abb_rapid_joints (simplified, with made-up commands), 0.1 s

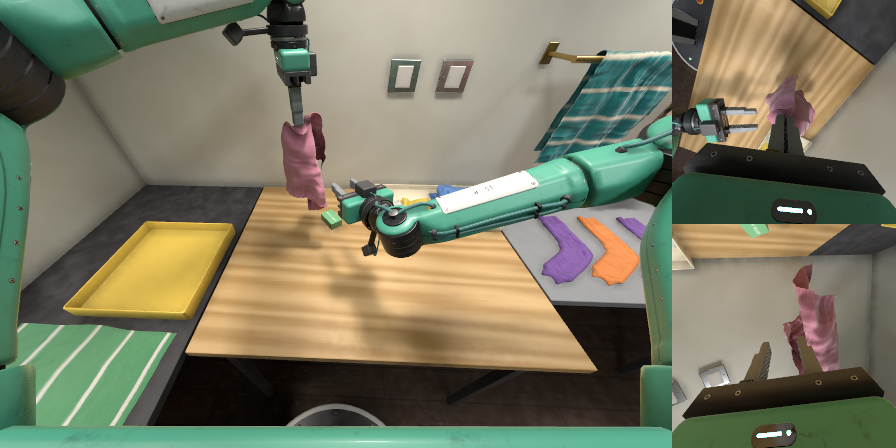R joints 108 33 -117 129 0 -65 112, 600 -21 1025, 89 43 -14, -43 90 1, 39. L joints 123 18 -102 69 120 -100 159, 645 83 1168, 0 -1 -100, 95 31 0, 2. Torso joints 538. Base. Head 0 43. Camera 139 0 1334, 73 0 -69, 0 -100 0
T_ROB_R: MoveAbsJ [108.3,32.9,-117.1,128.7,0.1,-64.8,111.8], v10, fine, tool0;
T_ROB_R: g_MoveTo 39.5;
T_ROB_L: MoveAbsJ [123.1,17.9,-102.0,69.5,119.9,-99.5,158.7], v10, fine, tool0;
T_ROB_L: g_MoveTo 2.4;
Set_torso [537.9];
Set_base [0.0,0.0,0.0];
Set_head [0.1,43.1];

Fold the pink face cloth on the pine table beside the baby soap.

T_ROB_R: MoveAbsJ [107.9,29.6,-115.8,126.8,3.4,-69.3,111.4], v150, fine, tool0;
T_ROB_L: MoveAbsJ [123.2,17.8,-102.3,69.3,120.1,-99.5,162.0], v20, fine, tool0;
T_ROB_L: g_MoveTo 0.9;
